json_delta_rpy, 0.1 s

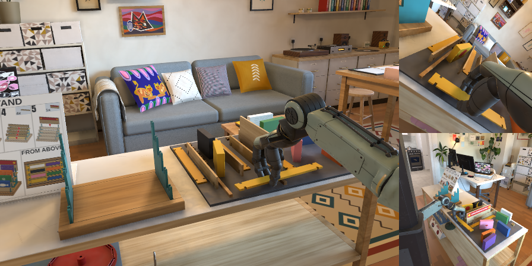R 251 -369 40, -5 -6 -100, 34 -94 4, 26, tips 20 29 149, 31 74 150, 9 75 150, -13 50 69. Base. Camera 421 419 469, 2 -94 -35, -100 -1 -4

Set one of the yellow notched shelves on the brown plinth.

{"arm": {"position": {"x": -0.1, "y": 0.1, "z": 8.7}, "rotation": {"roll": 0.1, "pitch": 0.3, "yaw": 0.0}, "grip": 0.10, "ring": {"ring_x": 0.0, "ring_y": 1.3, "ring_z": -1.1}}}
